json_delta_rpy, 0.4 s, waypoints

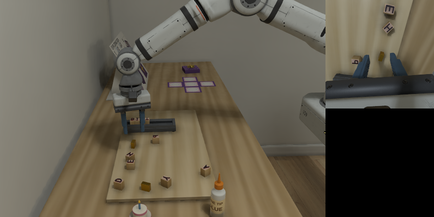R 749 24 98, -1 0 -100, 97 25 -1, 44. Base. Camera 644 884 543, 1 -92 -40, -100 0 -2

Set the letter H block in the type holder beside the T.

{"arm": {"position": {"x": 11.2, "y": 51.1, "z": -22.1}, "rotation": {"roll": 0.5, "pitch": -0.3, "yaw": 33.2}}, "base": {"forward": 0.2, "left": 0.0, "turn_left": 0.0}}
